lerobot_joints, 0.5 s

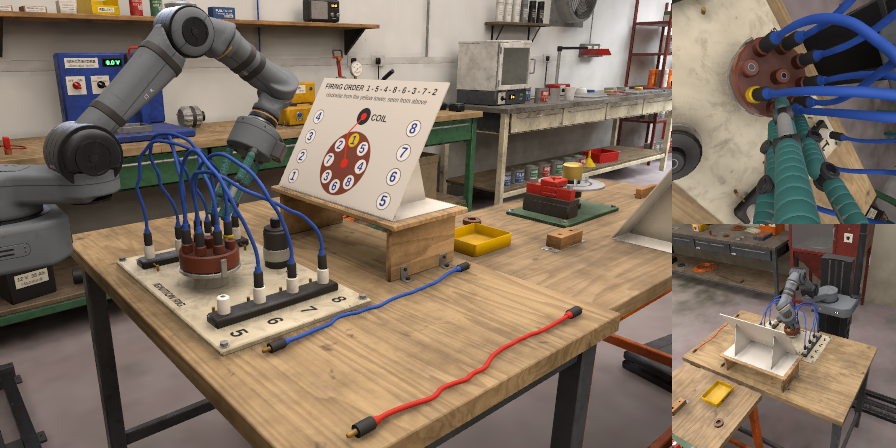R joints 35 -39 39 87 -40 109 45, 434 -97 145, -57 -12 -81, -78 -22 59, 19. Torso joints 732. Base. Camera -45 -1110 446, 58 76 -29, 79 -61 -1
{"j1.pos": 35.2, "j2.pos": -39.4, "j3.pos": 38.7, "j4.pos": 87.2, "j5.pos": -39.8, "j6.pos": 109.3, "j7.pos": 45.4, "grip.pos": 15, "t1.pos": 731.8, "forward.pos": 0.0, "left.pos": 0.0, "turn_left.pos": 0.0}

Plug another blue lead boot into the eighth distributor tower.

{"j1.pos": 35.4, "j2.pos": -39.6, "j3.pos": 39.4, "j4.pos": 87.5, "j5.pos": -39.2, "j6.pos": 108.1, "j7.pos": 46.1, "grip.pos": 0, "t1.pos": 731.6, "forward.pos": 0.0, "left.pos": 0.0, "turn_left.pos": 0.0}
